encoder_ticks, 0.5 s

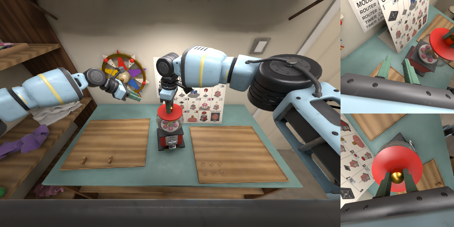R joints 113 3 -104 63 105 -84 166, 536 1 259, 0 -1 -100, -95 30 0, 29. L joints 102 44 -95 80 115 -45 -35, 621 177 265, 36 -61 -70, -87 -50 -1, 30. Torso joints 498. Base. Head 0 44. Camera 122 -1 627, 72 0 -70, 0 -100 0
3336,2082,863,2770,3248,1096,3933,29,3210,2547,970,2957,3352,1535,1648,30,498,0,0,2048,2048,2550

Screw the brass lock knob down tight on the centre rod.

3336,2084,864,2776,3242,1101,3933,44,3209,2547,969,2957,3352,1535,1648,30,498,0,0,2048,2048,2550
